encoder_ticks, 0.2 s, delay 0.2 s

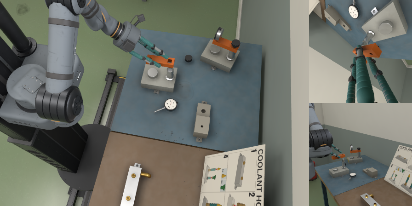R joints 24 -114 46 112 124 -62 80, 427 286 180, 76 0 -65, -65 1 -76, 40. Torso joints 864. Base. Camera 561 -326 1074, -12 41 -90, 98 20 -4
2321,749,2573,3327,3463,1342,2955,40,864,0,0,2048

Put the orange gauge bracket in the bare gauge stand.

2324,747,2582,3324,3450,1346,2966,26,864,0,0,2048
